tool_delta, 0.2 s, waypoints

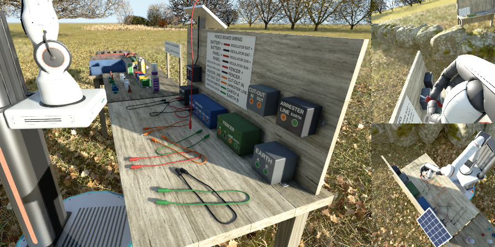R 74 -86 974, 71 70 9, 13 -1 -99, 0, tips 24 53 154, 27 78 157, 9 64 89, -15 61 79, -31 59 72. Base. Camera 495, 0 42 91, 100 0 0

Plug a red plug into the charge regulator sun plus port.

R489491512502500499500t505524486i504477485m500500499r500500500l501500500 B500500500
